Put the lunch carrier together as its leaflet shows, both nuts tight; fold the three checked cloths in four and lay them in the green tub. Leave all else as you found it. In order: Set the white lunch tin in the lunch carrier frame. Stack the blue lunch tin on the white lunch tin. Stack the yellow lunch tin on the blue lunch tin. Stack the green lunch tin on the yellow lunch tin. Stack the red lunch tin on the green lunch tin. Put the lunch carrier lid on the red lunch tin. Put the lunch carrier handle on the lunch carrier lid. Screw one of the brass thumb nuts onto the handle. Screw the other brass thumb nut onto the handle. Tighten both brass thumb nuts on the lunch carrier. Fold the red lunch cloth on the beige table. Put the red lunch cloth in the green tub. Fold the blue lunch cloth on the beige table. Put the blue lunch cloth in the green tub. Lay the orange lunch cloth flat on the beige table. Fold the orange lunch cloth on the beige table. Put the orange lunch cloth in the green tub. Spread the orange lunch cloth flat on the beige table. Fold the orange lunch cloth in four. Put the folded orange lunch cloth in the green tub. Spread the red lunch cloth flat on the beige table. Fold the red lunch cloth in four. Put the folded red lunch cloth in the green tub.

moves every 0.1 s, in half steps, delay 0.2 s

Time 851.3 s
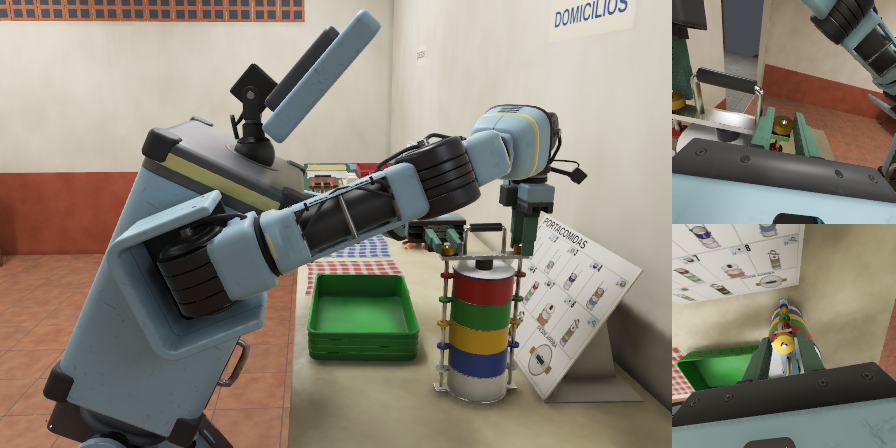C514 R585565484500600500519500402035e534522428 L550563480508509401400500492026e503575596

R500500500500408500500
R500498500500414500500
R500500500500448500500
R500502500500482500500
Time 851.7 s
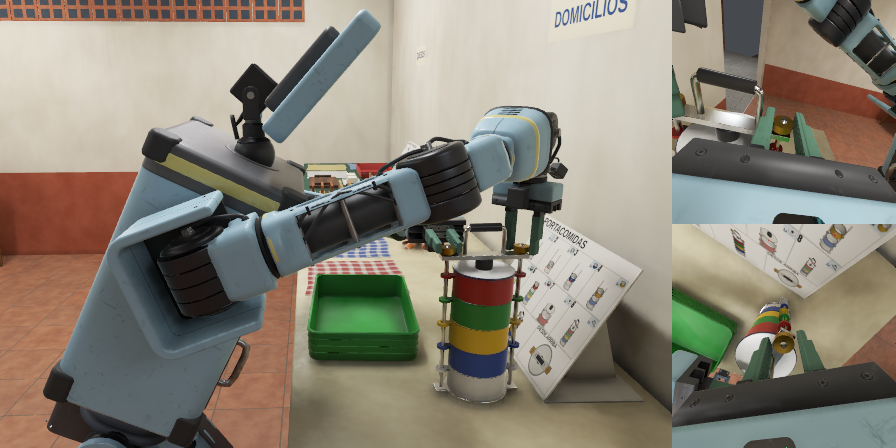C514 R585565484500600500578500437035e535523428 L550563480508509401400500492026e503575596

R500500500
hold
R500500500500500500481
hold
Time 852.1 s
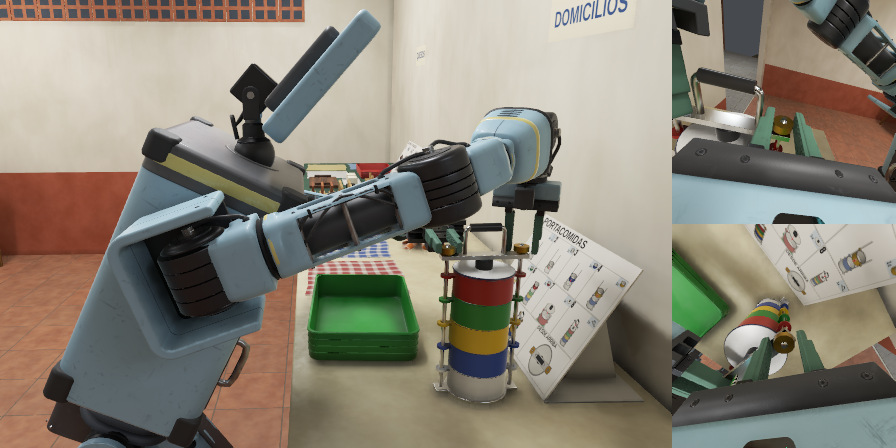C514 R585565484500600500591500458035e535524428 L550563480508509401400500492026e503575596

hold
hold
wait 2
R500502500500508500500
R500502500500540500500e496492498
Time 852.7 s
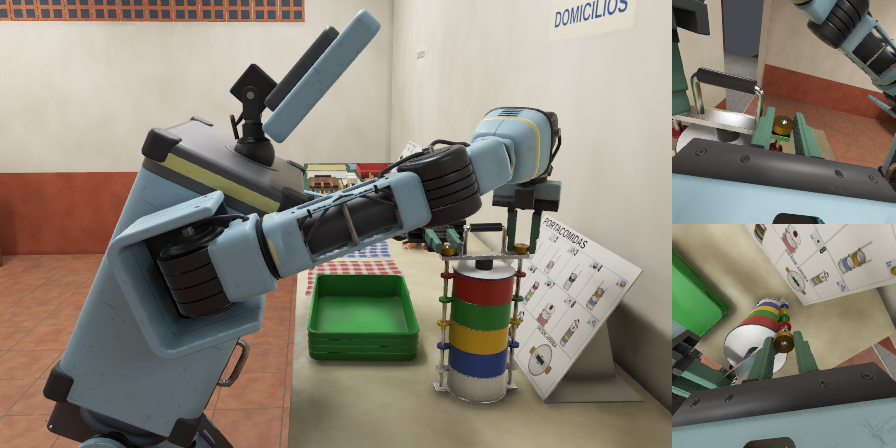C514 R585565484500600500591500458027e535524428 L550563480508509401400500492026e503575596

R500502500500574500500
R500502500500588500500
R500502500500592500500
R500502500500594500500e498490502
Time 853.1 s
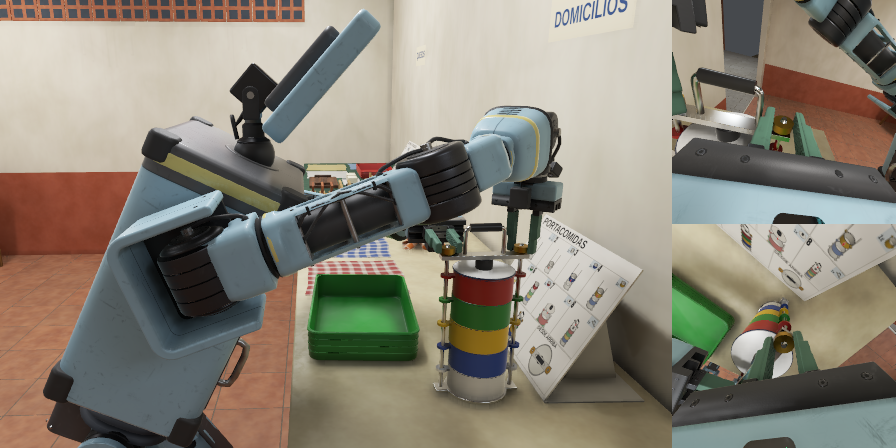C514 R585565484500600500569500428027e535523428 L550563480508509401400500492026e503575596

R500502500500586500500
R500502500500552500500
R500502500500520500500
hold
